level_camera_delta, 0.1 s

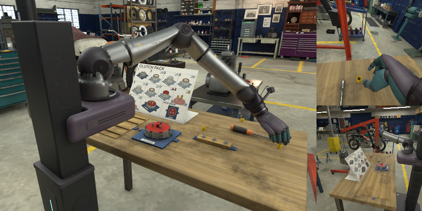R 496 440 795, 38 91 18, 43 0 -90, 19, tips 15 23 124, 15 71 125, 6 44 74, -10 40 66, -22 39 60. Base. Camera 489, 0 34 94, 100 0 0

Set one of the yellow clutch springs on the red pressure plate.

R499500502t500500500i500500499m500500500r500500500l500500500 B500500500
